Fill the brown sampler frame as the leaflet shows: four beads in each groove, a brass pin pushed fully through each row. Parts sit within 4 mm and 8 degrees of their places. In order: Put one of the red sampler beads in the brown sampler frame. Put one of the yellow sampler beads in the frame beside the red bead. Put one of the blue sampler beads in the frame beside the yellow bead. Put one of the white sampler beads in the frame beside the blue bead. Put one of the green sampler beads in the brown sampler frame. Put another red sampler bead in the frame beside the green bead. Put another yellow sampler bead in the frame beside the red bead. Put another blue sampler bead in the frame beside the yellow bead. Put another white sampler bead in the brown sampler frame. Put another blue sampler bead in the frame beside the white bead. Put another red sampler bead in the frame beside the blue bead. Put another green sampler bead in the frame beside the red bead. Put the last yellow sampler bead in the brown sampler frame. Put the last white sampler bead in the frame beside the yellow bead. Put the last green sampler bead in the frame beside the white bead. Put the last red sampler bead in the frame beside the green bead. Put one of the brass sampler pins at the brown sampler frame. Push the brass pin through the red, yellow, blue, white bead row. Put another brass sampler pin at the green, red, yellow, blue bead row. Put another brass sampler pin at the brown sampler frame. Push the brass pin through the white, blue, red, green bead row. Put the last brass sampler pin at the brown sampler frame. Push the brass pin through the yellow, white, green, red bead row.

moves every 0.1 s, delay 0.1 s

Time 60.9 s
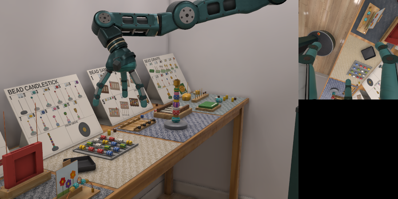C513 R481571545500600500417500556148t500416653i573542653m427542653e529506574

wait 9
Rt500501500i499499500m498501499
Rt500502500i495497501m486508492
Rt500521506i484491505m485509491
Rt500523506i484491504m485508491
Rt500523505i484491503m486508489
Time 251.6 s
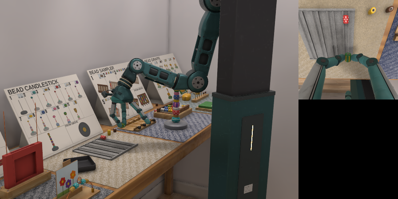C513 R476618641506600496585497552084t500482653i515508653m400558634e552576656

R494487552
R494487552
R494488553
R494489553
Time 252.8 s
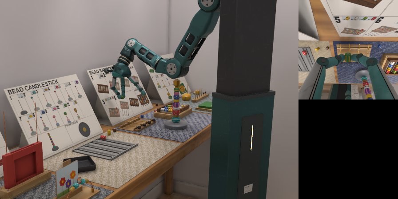C513 R472603714506600496585497552084t500482653i515508653m400558634e533563687

R522501549
R529504545
R534506541
R538508538
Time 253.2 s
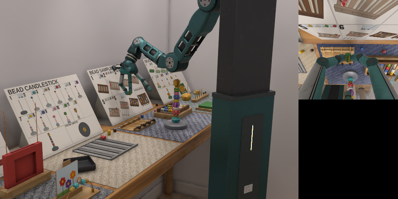C513 R481604732506600496585498552084t500482653i515508653m400558634e535560695

R540510535501500499500
R542512532
R543513530
R545513528
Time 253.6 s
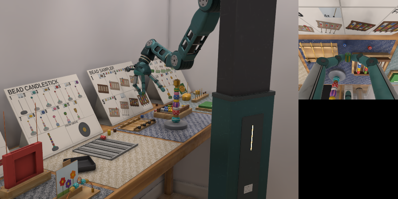C513 R498608748506600496585497552084t500482653i515508653m400558634e542559702

R545514527
R546515525
R546515524
R546516524
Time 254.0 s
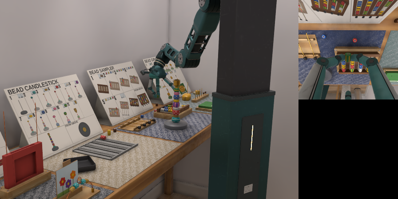C513 R518615759506600496585497552084t500482653i515508653m400558634e551558708

R545516523
R539514519
R530511514
R518507509
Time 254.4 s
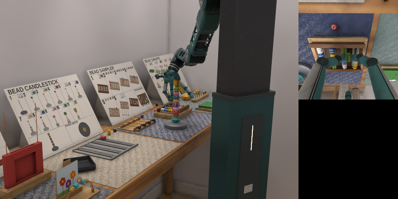C513 R539622770506600496585497552084t500482653i515508653m400558634e560552717

R508504505
R503502501
hold
hold
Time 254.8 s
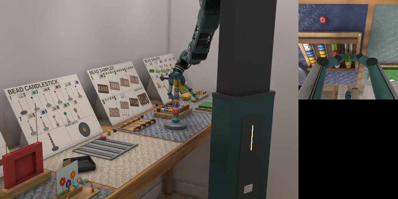C513 R542624771506600496585497552084t500482653i515508653m400558634e561550719

hold
hold
R499505501
R499510501
R499510501
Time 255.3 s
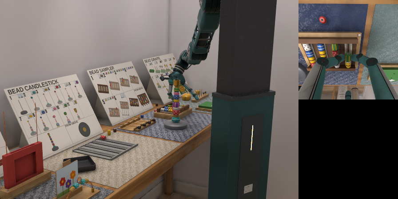C513 R542625771506600497586497552084t500482653i515508653m400558634e561550719

R500508500500499500500
R501506500
R502505499
R502503499
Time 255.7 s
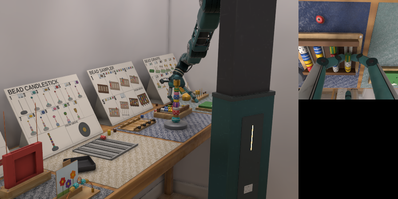C513 R542629772506600496585497553084t500482653i515508653m400558634e561547721

hold
R501500499
hold
hold
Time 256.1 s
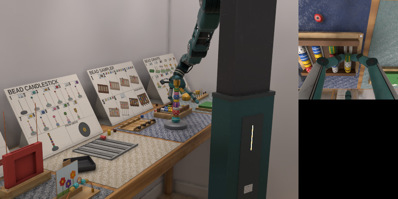C513 R543629771506600497585497552084t500482653i515508653m400558634e561548721

R500500500
Rt500495500i503502500
Rt500496499
Rt500496499
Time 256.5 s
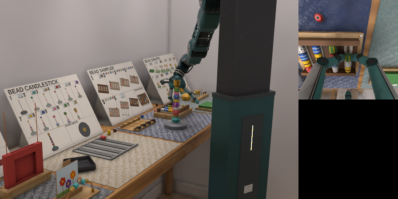C513 R543629771506600497585497552084t500481653i515509653m400558634e561548721

Rt500496500i503502500
Rt500498501i503502500
Rt500499500
hold
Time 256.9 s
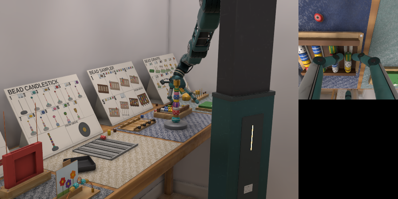C513 R543629771506600497585497552091t500476653i519511653m400558634e561548721

hold
Ri501500499
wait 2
R500489500
R497479499
R485478492
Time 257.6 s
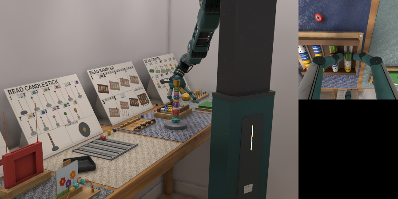C513 R543627771506600497585497552092t500476652i520512652m400558634e561549720

R472482484
R461486479
R455490477
R453492475
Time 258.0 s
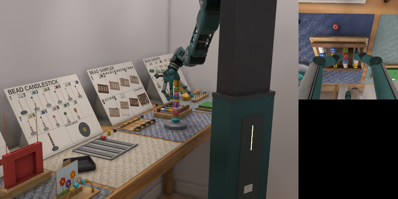C513 R532619766506600497585496552092t500476652i520512652m400558634e557556713

R453492474
R455492474
R455492473
R455493472500501501500
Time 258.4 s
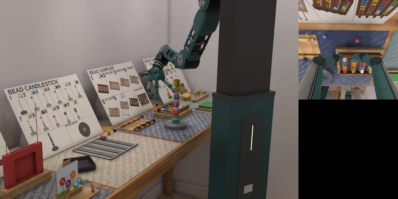C513 R512616755507600497585496553092t500476652i520512652m400558634e548559705

R457494470
R459495468
R460495467
R463496463
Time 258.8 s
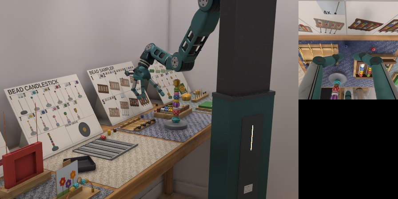C513 R493613742506600497585496552092t500476652i520512652m400558634e540561698

R467497460
R472499456
R477500453
R481503451
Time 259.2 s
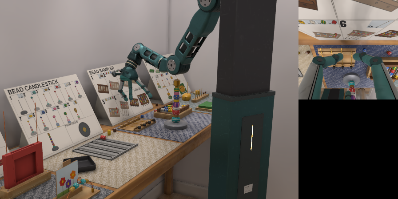C513 R478611725506600497585496552092t500476652i520512652m400558634e535564690

R484504450
R485506450
R486507450
R487508449
